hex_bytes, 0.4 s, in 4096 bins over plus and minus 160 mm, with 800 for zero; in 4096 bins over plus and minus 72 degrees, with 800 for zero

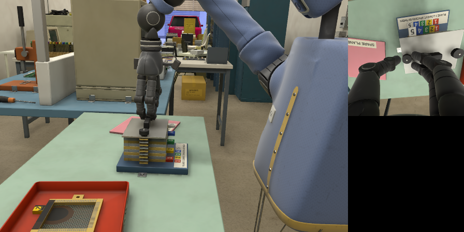R -63 252 886, 0 100 0, -23 0 -97, 26, tips 0 -25 176, 15 22 177, -15 25 178. Base. Camera 379, 1 29 96, 100 -3 0

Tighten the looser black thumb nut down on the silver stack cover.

8048186A47FC8026B8CED8007EE80680081980D800800800800800800
